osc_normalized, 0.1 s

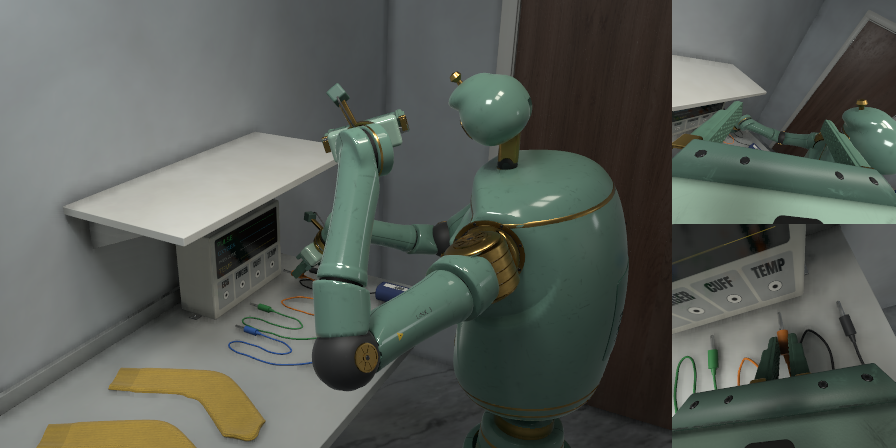R 617 -191 54, 63 -12 -77, -19 -98 0, 14. L 310 170 561, 33 -94 -7, -90 -34 29, 110. Base. Camera -86 1271 868, 35 -85 -39, -93 -38 0

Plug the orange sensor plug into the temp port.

[0.042, -0.016, 0.009, 0.008, -0.001, 0.019, 1.00, 0.000, 0.000, 0.000, 0.000, 0.000, 0.000, -1.00, 0.000, 0.000, 0.000]
